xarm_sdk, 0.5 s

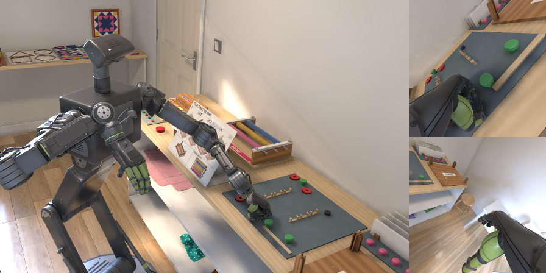R 401 -270 1172, 0 0 -100, 100 -8 0, 96, tips 15 -12 123, 21 106 124, 4 106 125, -13 107 122, -28 104 102. L 632 242 803, 0 -1 -100, -71 -70 1, 6, tips 17 -31 107, 18 -61 108, 6 -43 70, -10 -40 62, -21 -40 56. Base. Camera 1108 -1086 1857, -45 78 -44, 85 52 6
right.set_servo_cartesian([400.9, -270.4, 1171.6, 179.9, 0.1, 85.4])
right.set_gripper_position(850)
right.move_thumb(15.0, -12.1, 123.1)
right.move_index(21.1, 105.7, 124.2)
right.move_middle(4.0, 106.3, 125.3)
right.move_ring(-12.5, 106.7, 121.6)
right.move_little(-28.1, 104.4, 102.2)
left.set_servo_cartesian([632.0, 242.3, 802.7, 179.5, -0.3, -45.5])
left.set_gripper_position(56)
left.move_thumb(17.5, -31.0, 106.7)
left.move_index(17.8, -61.3, 108.4)
left.move_middle(6.4, -43.3, 69.6)
left.move_ring(-9.6, -40.2, 61.9)
left.move_little(-20.8, -39.6, 56.0)
base.move(0.0, 0.0, 0.0)

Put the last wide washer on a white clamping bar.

right.set_servo_cartesian([401.4, -270.4, 1171.5, 179.9, 0.2, 85.4])
right.move_thumb(14.9, -12.0, 123.1)
left.set_servo_cartesian([632.3, 242.5, 812.3, 179.4, -0.3, -45.5])
left.set_gripper_position(0)
left.move_thumb(17.4, -34.7, 104.7)
left.move_index(18.9, -55.1, 106.3)
left.move_middle(6.5, -43.3, 65.3)
left.move_ring(-9.6, -41.2, 58.7)
left.move_little(-20.8, -39.9, 53.6)
base.move(-0.1, 0.1, 0.0)
